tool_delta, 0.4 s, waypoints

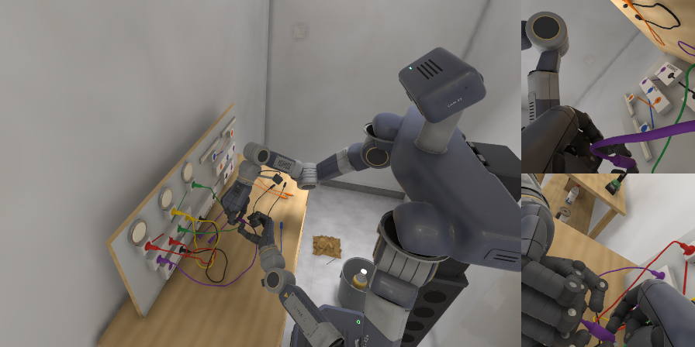R -60 687 660, -5 100 2, -55 -1 -84, 1, tips 17 34 106, 18 57 108, 7 45 63, -10 43 56, -22 42 51. L -40 665 648, -82 -20 54, -55 0 -84, 11, tips 18 -28 107, 17 -65 108, 6 -43 74, -10 -40 66, -21 -39 59. Base. Camera 878, 1 59 80, 100 -2 0

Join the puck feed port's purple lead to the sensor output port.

R500500500500500500499t500504499i500496498m500500501r500500500l500500500 L510499512499497500493t500495500i501505500m500500500r500499500l500500500 B500500500
